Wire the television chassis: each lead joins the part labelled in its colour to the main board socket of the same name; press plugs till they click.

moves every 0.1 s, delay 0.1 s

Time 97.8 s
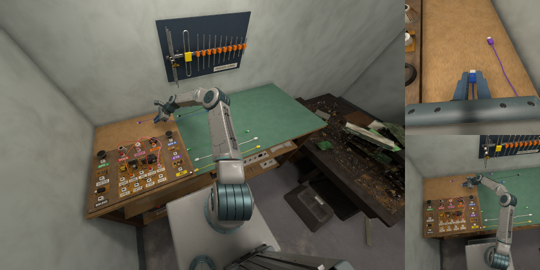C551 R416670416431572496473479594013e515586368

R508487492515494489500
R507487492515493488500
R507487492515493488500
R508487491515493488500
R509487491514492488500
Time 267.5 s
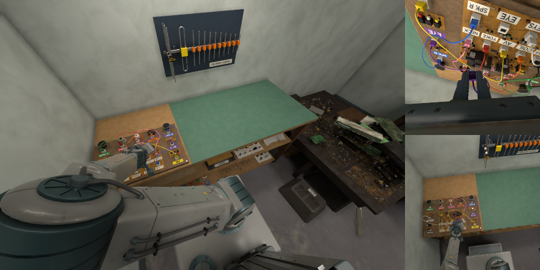C551 R427652340480577561420523445013e464543250

R490528474495513513500
R493530480495513512500
R495529488495510510500
R497526493496507508500
R499519497497504505500
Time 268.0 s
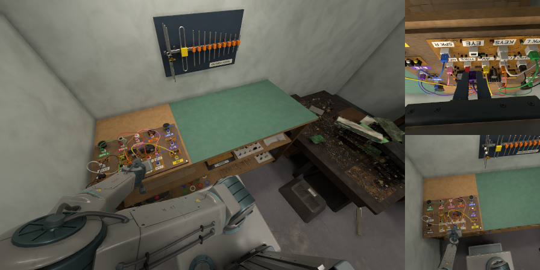C551 R424666331477577560408503461013e457552244

R500511499
R500504500
hold
hold
hold
R500503501500501500500
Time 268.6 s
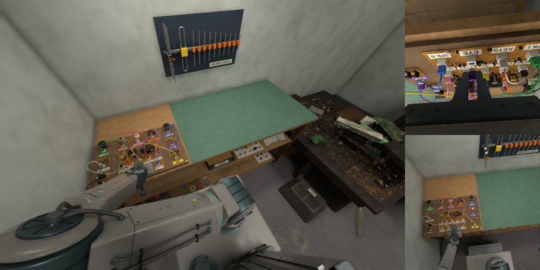C551 R424669331477577559407501462013e455554245

R500506502499502499500
R500508502499502499500
R500506501
R500506500
R500506499
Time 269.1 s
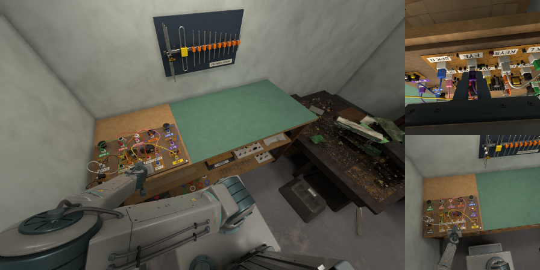C551 R424672331479578559407501464013e453556246

R500507500
R500509500499500500500
R500511500498500499500
R500511500
R500509500498500499500
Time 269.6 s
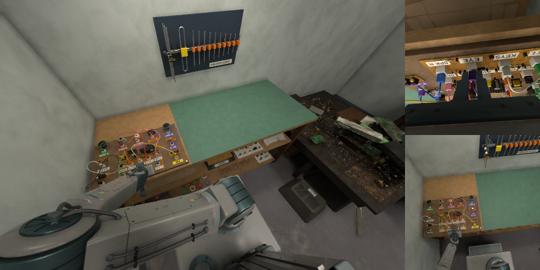C551 R423674332478578559406501465013e451558246

hold
R501503500499500499500
R501498500
hold
R501497500500500500500
